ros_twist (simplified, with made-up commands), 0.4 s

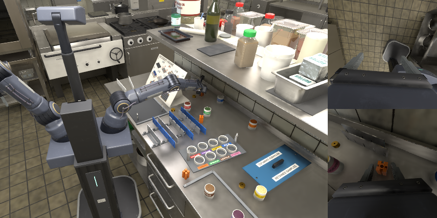R 390 -881 42, 58 -49 -65, -65 -76 0, 50. L 259 400 255, 1 0 -100, 29 -96 0, 110. Base. Camera -1056 -178 1009, 78 -20 -59, -26 -97 0

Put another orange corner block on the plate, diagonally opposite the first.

right_twist: {linear: {x: 0.000, y: -0.001, z: -0.009}, angular: {x: 0.00, y: 0.00, z: 0.00}}
right_gripper: {position: 0.019}
left_twist: {linear: {x: 0.000, y: 0.000, z: 0.000}, angular: {x: 0.00, y: 0.00, z: 0.00}}
left_gripper: {position: 0.110}
cmd_vel: {linear: {x: 0.000, y: 0.000}, angular: {z: 0.000}}
